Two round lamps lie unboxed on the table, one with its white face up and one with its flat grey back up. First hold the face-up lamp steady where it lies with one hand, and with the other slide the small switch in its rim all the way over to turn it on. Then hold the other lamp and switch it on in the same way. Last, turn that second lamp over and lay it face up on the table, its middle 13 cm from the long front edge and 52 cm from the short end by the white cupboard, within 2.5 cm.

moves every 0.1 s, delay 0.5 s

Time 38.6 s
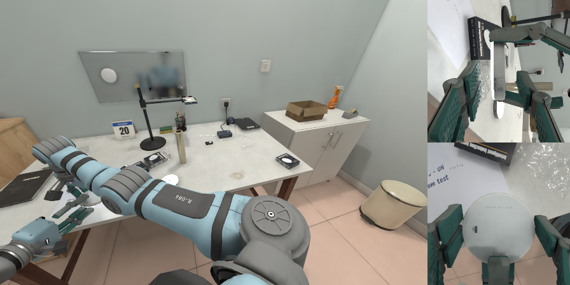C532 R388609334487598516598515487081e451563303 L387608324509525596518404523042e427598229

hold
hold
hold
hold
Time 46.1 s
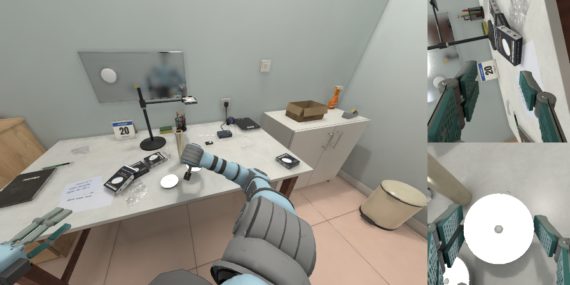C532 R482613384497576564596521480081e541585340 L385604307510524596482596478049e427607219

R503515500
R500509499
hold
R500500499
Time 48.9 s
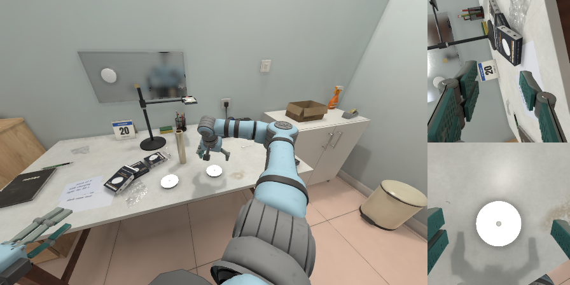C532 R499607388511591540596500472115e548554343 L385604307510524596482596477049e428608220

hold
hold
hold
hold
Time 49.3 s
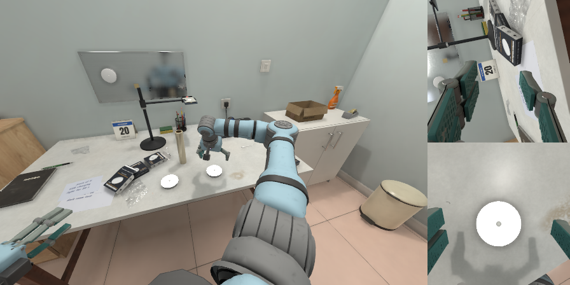C532 R499607388511591540596500472115e548553343 L385604307510524596482596477049e428608220

hold
hold
hold
hold
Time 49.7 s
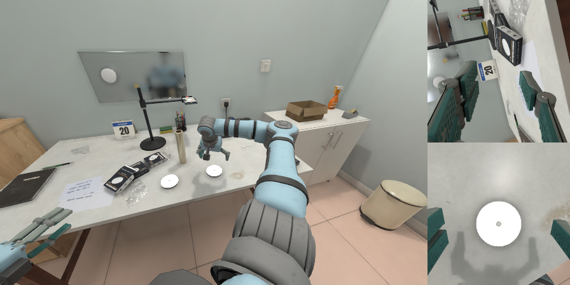C532 R499607388511591540596500472115e548553343 L385604307510524596482596477049e428608220

hold
hold
hold
hold
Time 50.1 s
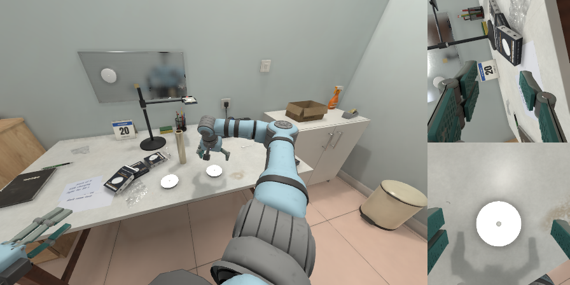C532 R499607388511591540596500472115e548553343 L385604307510524596482596477049e428608220

done
